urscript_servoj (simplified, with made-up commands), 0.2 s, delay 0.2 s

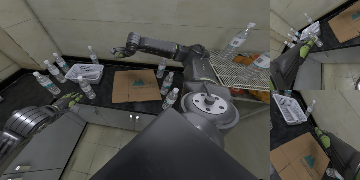R joints 74 65 -69 108 -123 76 -126, 524 -331 1038, -1 1 -100, 98 -20 -1, 29, tips 56 104 75, 27 141 100, 5 153 102, -18 145 97, -40 123 85. L joints 53 34 -59 126 37 -87 51, 433 53 990, 5 -4 -100, -92 40 -6, 28, tips 56 -104 75, 26 -140 101, 4 -153 102, -18 -145 97, -40 -123 86. Torso joints 467. Base. Head -40 52. Camera 81 -50 1429, 47 -40 -79, -64 -77 0
right: servoj([1.3002, 1.1402, -1.1984, 1.8798, -2.1449, 1.3284, -2.2026])
right: rq_move(179)
right: set_thumb([0.056, 0.104, 0.075])
right: set_index([0.027, 0.141, 0.100])
right: set_middle([0.005, 0.153, 0.102])
right: set_ring([-0.018, 0.145, 0.097])
right: set_little([-0.040, 0.123, 0.085])
left: servoj([0.9288, 0.5948, -1.0356, 2.2055, 0.6413, -1.5197, 0.8846])
left: rq_move(181)
left: set_thumb([0.056, -0.104, 0.075])
left: set_index([0.026, -0.140, 0.101])
left: set_middle([0.004, -0.153, 0.102])
left: set_ring([-0.018, -0.145, 0.097])
left: set_little([-0.040, -0.123, 0.086])
set_torso([0.467])
set_base([0.000, 0.000, 0.0000])
set_head([-0.6971, 0.9052])

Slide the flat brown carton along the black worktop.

right: servoj([1.1669, 1.2345, -1.2299, 1.7079, -2.1660, 1.0751, -2.3093])
right: set_index([0.027, 0.144, 0.096])
right: set_ring([-0.018, 0.144, 0.098])
right: set_little([-0.040, 0.124, 0.085])
left: servoj([0.8751, 0.3882, -1.2040, 2.0321, 0.4523, -1.3825, 0.8580])
left: set_index([0.027, -0.143, 0.097])
left: set_ring([-0.017, -0.144, 0.098])
left: set_little([-0.040, -0.124, 0.085])
set_head([-0.6976, 0.9040])
